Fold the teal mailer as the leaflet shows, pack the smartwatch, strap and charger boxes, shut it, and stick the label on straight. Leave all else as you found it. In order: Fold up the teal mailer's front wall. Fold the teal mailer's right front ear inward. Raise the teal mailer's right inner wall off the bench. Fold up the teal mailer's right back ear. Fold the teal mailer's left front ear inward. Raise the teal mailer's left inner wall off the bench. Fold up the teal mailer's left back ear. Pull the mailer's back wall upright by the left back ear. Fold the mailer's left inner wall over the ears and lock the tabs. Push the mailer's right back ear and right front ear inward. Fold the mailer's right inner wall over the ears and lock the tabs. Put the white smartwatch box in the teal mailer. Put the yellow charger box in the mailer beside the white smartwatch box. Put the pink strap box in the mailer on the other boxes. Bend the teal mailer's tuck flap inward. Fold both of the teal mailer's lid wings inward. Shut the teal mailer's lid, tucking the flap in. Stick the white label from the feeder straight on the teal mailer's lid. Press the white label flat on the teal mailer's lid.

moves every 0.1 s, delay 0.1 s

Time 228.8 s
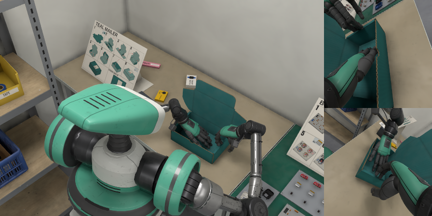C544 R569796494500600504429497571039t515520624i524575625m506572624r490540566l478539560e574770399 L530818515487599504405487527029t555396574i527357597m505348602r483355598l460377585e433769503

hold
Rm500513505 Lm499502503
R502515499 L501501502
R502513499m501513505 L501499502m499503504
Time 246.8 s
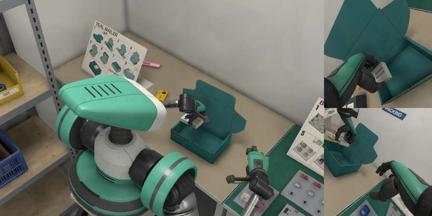C544 R586777457509585552514447584059t515510624i524584625m507584625r490540566l478539560e531781352 L535785521488599512432500427051t516485624i521419626m504419625r488424621l473423609e448766521

L502524500497500496500
L502535500496500495500
L501542501496500495500t499486498
L500542501496500496500
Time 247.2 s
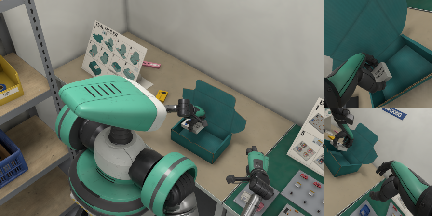C544 R586777457509585552514447584059t515510624i524584625m507584625r490540566l478539560e531781352 L536798521493600507432500427051t516485624i521419626m504419625r488424621l473423609e442772518

L500538501e487511496
L500530500499500498500e490507497
L499523500
L500515500499500499500
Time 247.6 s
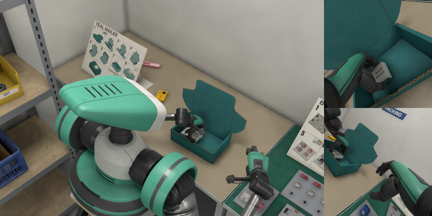C544 R586777457509585552514447584059t515510624i524584625m507584625r490540566l478539560e531781352 L536811521496600504432500427051t515485624i521419626m504419625r488423621l473423609e438776517

L499511500
L499509501
L499507500i500507499r499499502
hold
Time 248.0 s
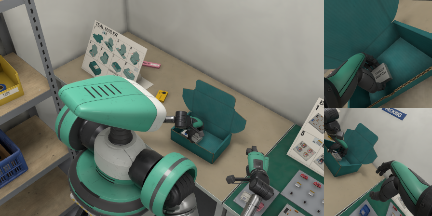C544 R586777456509585552514447584059t515510624i524584625m507584625r490540566l478539560e531781352 L537813520497600505432502427051t515486624i520420626m504420625r488424620l473423609e438776516

hold
L498507501t500492500i500503500m500503500r500499501
Lt501500500i500500501m501500500r501500500
Lt500501500i500499500m500499500r500499500l500499500
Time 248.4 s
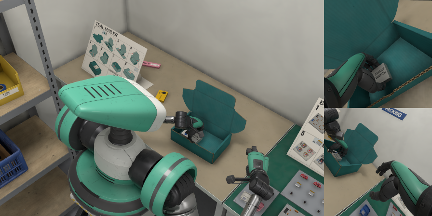C544 R586777456509585552514447584059t515510624i524584625m507584625r490540566l478539560e531781352 L537813520497600505432502427053t515487625i521419626m504419625r488424620l473423609e438776516

Lt500501500i500498500m500498500r500498500l500498500
L499506500t500501500i500498500m500497500r500496501l500497500
Lt500502500i500497500m500497500l500496500
Lt500509499i500492499m500492500r499488502l501491500
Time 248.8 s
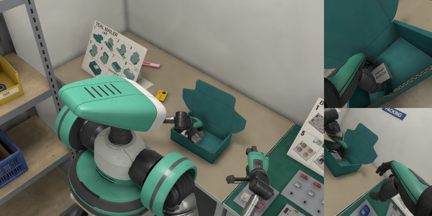C544 R586777456509585552514447584059t515510624i524584625m507584625r490540566l478539560e531781352 L537813521497600505432502427058t515489625i521417626m504416625r488424618l472420609e438776516

Lt500513499i500488499m500487500r499481503l500487498
Lt500511500i500489500r499480502l500489497
Lr500485500
Lr500495500l500497499
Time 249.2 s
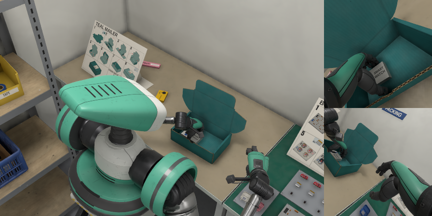C544 R586777457509585552514447584059t515510624i524584625m507584625r490540566l478539560e531781352 L536815521496600504432500427084t515502624i521404626m504404625r487401621l473406607e437777516

Lr500501501
Lr500504501
Ll500499500
L500498500l500498499
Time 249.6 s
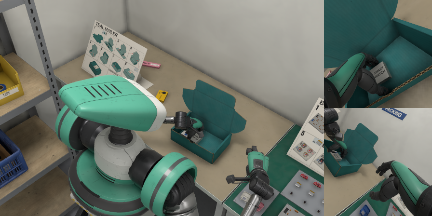C544 R586777457509585552514447584059t515510624i524584625m507584625r490540566l478539560e531781352 L536814521496600504432500427084t515503624i521403626m504403625r487403622l472404607e437777516

L500496500
L500490500
L500483500
L500474500
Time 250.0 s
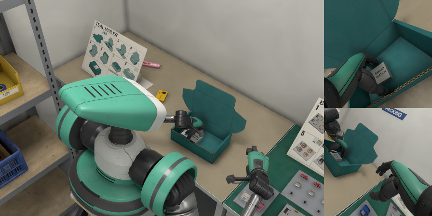C544 R586777457509585552514447584059t515510624i524584625m507584625r490540566l478539560e531781352 L536811520496600503432500427084t515503624i521403626m504403625r487403622l473406607e438776516

L500466500
L500459499499500499500
L499456499e509487509
L499461500e509487509
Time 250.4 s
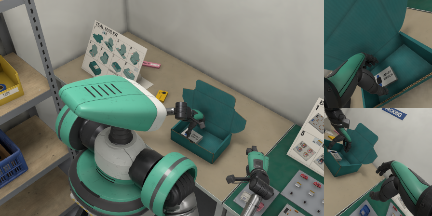C544 R586777457509585552514447584059t515510624i524584625m507584625r490540566l478539560e531781352 L536796520497600503432500427084t515503624i521403626m504403625r487403622l473406607e441772519

L500470501e508489506
L500482500
hold
hold
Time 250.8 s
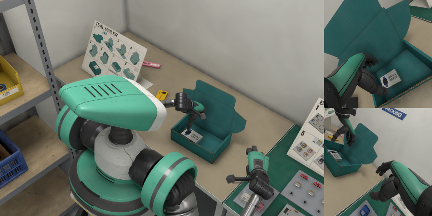C544 R586777457509585552514447584059t515510624i524584625m507584625r490540566l478539560e531781352 L536787520497600503432500427084t515503624i521403626m504403625r487403622l473406607e443769521

hold
L493499506500499499500t500503500i500497499m500497500r500497500l499494497
L485498513499498499500t500508499i500495500m500492500r500493500l500494497
L472498524499496499500t500509499i500494500m500491501r500493500l499490495
L463498531499495499500i500494499m500494500r500494500
